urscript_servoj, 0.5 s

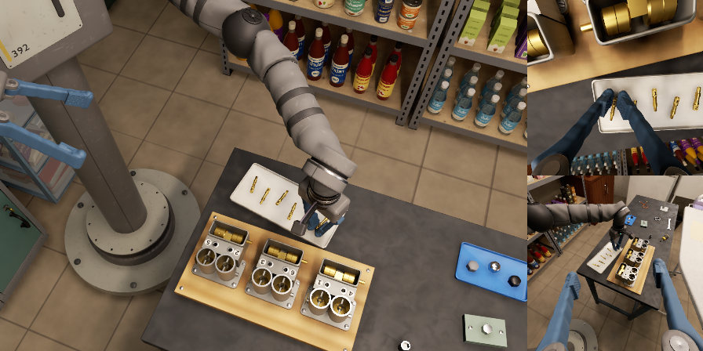R joints 74 54 -39 144 -128 91 0, 425 -88 1215, 57 62 -54, 80 -57 19, 124. L joints 76 14 -77 37 -138 102 -98, 712 202 845, 0 0 -100, -100 -3 0, 6. Camera 962 -204 1855, -36 35 -86, 70 72 0
servoj([1.2879, 0.9363, -0.6724, 2.5100, -2.2343, 1.5846, -0.0044]) # right
rq_move(0) # right
servoj([1.3220, 0.2395, -1.3385, 0.6414, -2.4062, 1.7775, -1.7081]) # left
rq_move(242) # left

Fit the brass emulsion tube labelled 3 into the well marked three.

servoj([1.3881, 0.2715, -1.3654, 0.7070, -2.3946, 1.8590, -1.7118]) # left
rq_move(241) # left
